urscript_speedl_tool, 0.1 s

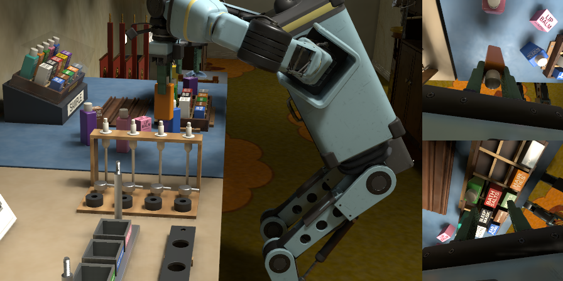R -57 373 1839, 0 100 0, 85 0 53, 52. L -103 352 1485, 0 100 0, 24 0 97, 30. Base. Camera 525, 1 31 95, 100 -4 0

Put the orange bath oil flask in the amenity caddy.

speedl(in_tool([0.106, 0.100, 0.004, -0.03, 0.00, -1.36]), a=5) # right
rq_move(135) # right
speedl(in_tool([0.073, 0.177, -0.121, -0.02, -0.02, 1.12]), a=5) # left
rq_move(200) # left
set_base([0.000, 0.000, 0.00])
